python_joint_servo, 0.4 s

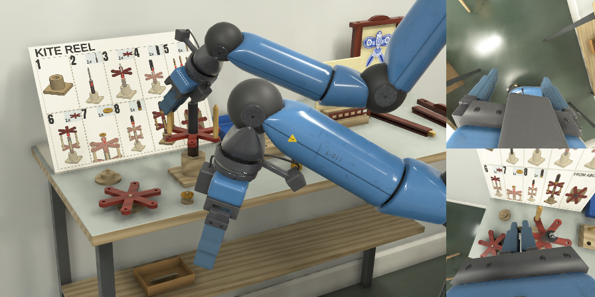R joints 3 22 90 -23 -76 -146, 676 -331 185, 53 -41 -74, -62 -79 -1, 10. L joints -5 15 104 1 -104 -3, 561 171 154, 26 -4 -97, -14 -99 0, 94. Torso joints 687. Base. Camera 525 1033 675, 2 -92 -40, -100 -3 1
right.servo_j([0.050, 0.381, 1.567, -0.407, -1.330, -2.551])
right.gripper.move(0.010)
left.servo_j([-0.084, 0.260, 1.813, 0.020, -1.809, -0.051])
left.gripper.move(0.094)
torso.move(0.687)
base.move(0.000, 0.000, 0.000)

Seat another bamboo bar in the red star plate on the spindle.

right.servo_j([0.049, 0.383, 1.555, -0.411, -1.325, -2.549])
right.gripper.move(0.000)
